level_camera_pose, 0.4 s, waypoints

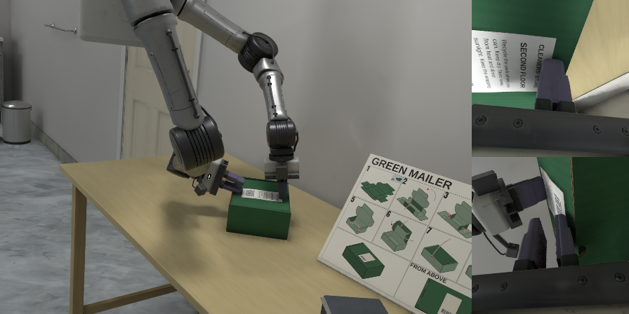R 59 441 1284, 97 24 -8, -24 97 2, 14. L 186 449 1273, 17 99 -2, 98 -17 -8, 0. Base. Camera 542, 3 27 96, 99 -11 0
R515610571597524492476597502014 L546612568517599498598483492000 B500500500

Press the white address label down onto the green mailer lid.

R506612572597524492476597502014 L546613568517599498598483492000
